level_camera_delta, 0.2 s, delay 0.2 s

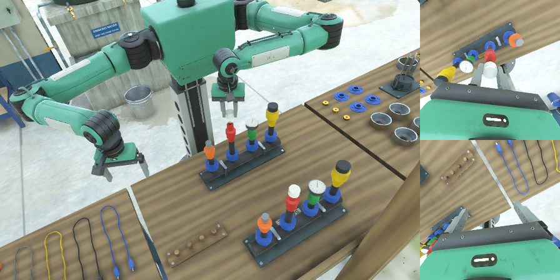R -329 662 507, 1 100 0, -100 1 -7, 108. L 2 658 755, 0 100 0, -99 0 13, 31. Base. Camera 983, -8 72 69, 99 11 0

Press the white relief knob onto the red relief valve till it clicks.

R499500500 L498518500500500500491 B500500500
